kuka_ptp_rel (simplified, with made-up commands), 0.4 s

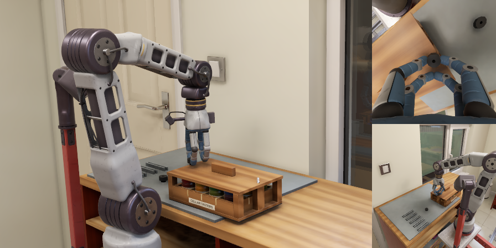R joints -12 -17 129 0 68 -53, 590 59 111, 0 0 -100, 42 91 0, 20, tips 18 -18 146, 18 18 146, -18 6 142, -18 -6 142. Torso joints 246. Base. Camera -418 -1314 601, 56 80 -22, 81 -58 -5

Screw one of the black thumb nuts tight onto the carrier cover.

PTP_REL {A1 1.39, A2 -2.01, A3 1.51, A4 -0.01, A5 0.55, A6 46.56}
GRIP(5.7)
